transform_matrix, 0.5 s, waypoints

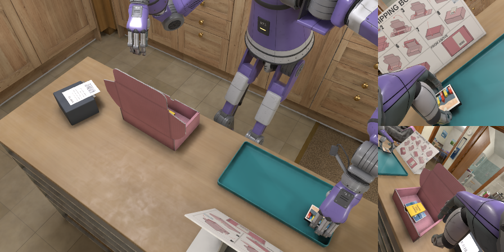R 438 -220 212, 8 6 -99, 79 61 10, 36, tips 15 21 124, 21 73 125, 4 72 125, -13 73 121. L 457 525 37, 0 0 -100, -100 -8 0, 47, tips 16 -16 124, 21 -78 125, 4 -78 125, -12 -77 121. Base. Camera 945 483 864, -45 -43 -79, -69 72 0
right matrix: -0.611 0.787 0.085 0.438 0.792 0.608 0.062 -0.220 -0.003 0.105 -0.994 0.212; gripper: 0.036; thumb: 0.015 0.021 0.124; index: 0.021 0.073 0.125; middle: 0.004 0.072 0.125; ring: -0.013 0.073 0.121
left matrix: 0.081 -0.997 0.003 0.457 -0.997 -0.081 0.000 0.525 0.000 -0.003 -1.000 0.037; gripper: 0.047; thumb: 0.016 -0.016 0.124; index: 0.021 -0.078 0.125; middle: 0.004 -0.078 0.125; ring: -0.012 -0.077 0.121
base: 0.000 0.000 0.000

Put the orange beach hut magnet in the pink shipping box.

right matrix: -0.611 0.787 0.085 0.437 0.792 0.608 0.062 -0.220 -0.003 0.105 -0.994 0.213; middle: 0.003 0.073 0.125; ring: -0.013 0.072 0.121
left matrix: 0.085 -0.996 0.003 0.458 -0.996 -0.085 0.000 0.452 0.000 -0.003 -1.000 0.102; gripper: 0.032; thumb: 0.016 -0.033 0.121; index: 0.021 -0.068 0.124; middle: 0.004 -0.073 0.124; ring: -0.012 -0.075 0.121
